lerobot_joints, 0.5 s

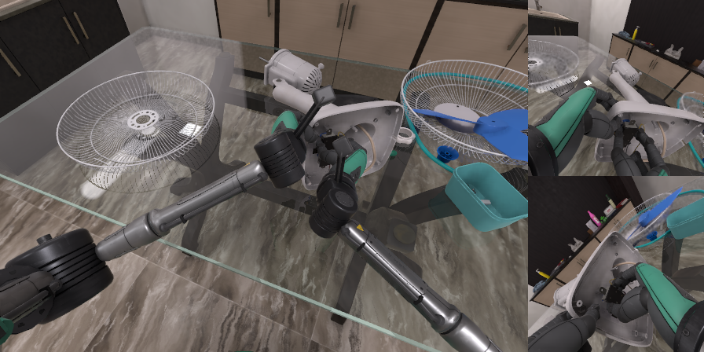R joints 27 18 -52 101 -39 -66 157, 579 -28 122, 82 49 -29, 49 -87 -11, 20, tips 14 26 124, 23 61 126, 7 62 127, -10 43 56, -22 42 51. L joints 37 23 -52 109 -9 -71 120, 572 8 150, 54 -57 -62, -73 -68 0, 4, tips 15 -49 119, 24 -67 124, 6 -68 124, -10 -43 56, -22 -42 50. Torso joints 255. Camera 128 17 542, 62 14 -78, 20 -98 -2
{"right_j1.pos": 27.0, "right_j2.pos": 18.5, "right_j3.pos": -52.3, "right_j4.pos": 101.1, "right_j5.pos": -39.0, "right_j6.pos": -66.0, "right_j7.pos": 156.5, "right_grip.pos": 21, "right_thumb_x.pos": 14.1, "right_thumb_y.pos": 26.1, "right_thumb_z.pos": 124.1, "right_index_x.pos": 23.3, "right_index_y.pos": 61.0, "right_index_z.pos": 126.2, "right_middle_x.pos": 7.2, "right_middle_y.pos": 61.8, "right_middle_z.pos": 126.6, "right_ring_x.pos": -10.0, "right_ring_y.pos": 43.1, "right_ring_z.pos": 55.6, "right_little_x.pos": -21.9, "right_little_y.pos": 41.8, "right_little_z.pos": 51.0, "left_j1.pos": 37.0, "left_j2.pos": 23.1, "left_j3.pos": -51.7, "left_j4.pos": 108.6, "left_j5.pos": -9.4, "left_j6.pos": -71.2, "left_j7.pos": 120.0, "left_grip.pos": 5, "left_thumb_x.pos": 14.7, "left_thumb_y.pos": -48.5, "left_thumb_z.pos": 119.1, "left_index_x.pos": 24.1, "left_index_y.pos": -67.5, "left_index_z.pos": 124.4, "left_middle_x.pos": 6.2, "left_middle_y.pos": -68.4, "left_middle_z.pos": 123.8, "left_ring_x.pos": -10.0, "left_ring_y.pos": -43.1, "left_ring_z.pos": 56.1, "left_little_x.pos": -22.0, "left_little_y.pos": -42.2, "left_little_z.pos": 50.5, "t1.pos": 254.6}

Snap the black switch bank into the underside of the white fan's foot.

{"right_j1.pos": 28.1, "right_j2.pos": 17.0, "right_j3.pos": -52.2, "right_j4.pos": 98.4, "right_j5.pos": -39.0, "right_j6.pos": -65.1, "right_j7.pos": 156.6, "right_grip.pos": 6, "right_thumb_x.pos": 20.2, "right_thumb_y.pos": 70.2, "right_thumb_z.pos": 103.2, "right_index_x.pos": 19.5, "right_index_y.pos": 35.1, "right_index_z.pos": 114.3, "right_middle_x.pos": 5.2, "right_middle_y.pos": 38.1, "right_middle_z.pos": 113.3, "right_ring_x.pos": -10.2, "right_ring_y.pos": 43.4, "right_ring_z.pos": 55.4, "right_little_x.pos": -21.5, "right_little_y.pos": 41.7, "right_little_z.pos": 51.0, "left_j1.pos": 37.0, "left_j2.pos": 23.9, "left_j3.pos": -51.2, "left_j4.pos": 108.7, "left_j5.pos": -7.4, "left_j6.pos": -69.5, "left_j7.pos": 119.2, "left_grip.pos": 0, "left_thumb_x.pos": 14.8, "left_thumb_y.pos": -63.2, "left_thumb_z.pos": 112.4, "left_index_x.pos": 21.5, "left_index_y.pos": -47.2, "left_index_z.pos": 116.7, "left_middle_x.pos": 5.2, "left_middle_y.pos": -49.3, "left_middle_z.pos": 116.0, "left_ring_x.pos": -10.1, "left_ring_y.pos": -43.3, "left_ring_z.pos": 56.0, "left_little_x.pos": -21.7, "left_little_y.pos": -42.2, "left_little_z.pos": 50.4, "t1.pos": 254.7}
